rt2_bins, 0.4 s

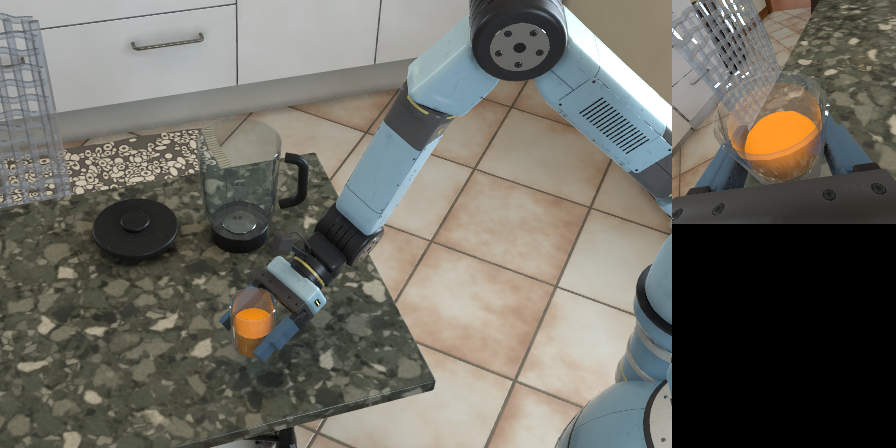R 302 700 829, -35 84 -42, 92 38 -1, 70. Camera -641 964 1971, 68 -28 -68, -34 -94 6

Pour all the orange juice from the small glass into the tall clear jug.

0 163 120 197 127 140 77 91
